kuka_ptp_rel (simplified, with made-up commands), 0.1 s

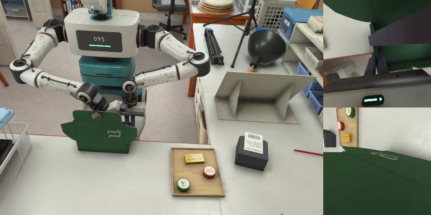R joints 81 8 -91 83 93 -55 71, 442 161 78, -2 55 -84, 1 -84 -55, 0. L joints 89 45 -106 124 72 -75 83, 387 163 24, 14 0 -99, 2 -100 1, 9. Torso joints 322. Base. Camera 1235 323 871, -78 -2 -62, -5 100 4

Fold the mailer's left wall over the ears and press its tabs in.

R: PTP_REL {A1 0.01, A2 0.08, A3 0.00, A4 0.13, A5 -0.04, A6 0.03, A7 0.06}
L: PTP_REL {A1 0.01, A2 -0.05, A3 0.01, A4 0.05, A5 -0.02, A6 -0.05, A7 0.09}
L: GRIP(23.9)
